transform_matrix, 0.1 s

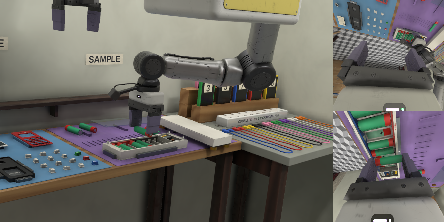R 334 -135 67, 1 0 -100, 100 -8 1, 64. L 420 51 333, 0 0 -100, 0 -100 0, 94. Base. Camera -563 778 405, 65 -73 -22, -73 -68 9
right matrix: 0.080 0.997 0.007 0.334 0.997 -0.080 0.001 -0.135 0.001 0.007 -1.000 0.067; gripper: 0.064
left matrix: 1.000 0.000 -0.001 0.420 0.000 -1.000 -0.001 0.051 -0.001 0.001 -1.000 0.333; gripper: 0.094
base: 0.000 0.000 0.000

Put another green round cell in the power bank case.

right matrix: 0.083 0.997 0.002 0.318 0.997 -0.083 0.000 -0.151 0.000 0.002 -1.000 0.060; gripper: 0.054
left matrix: 1.000 0.001 0.000 0.420 0.001 -1.000 0.000 0.051 0.000 0.000 -1.000 0.333
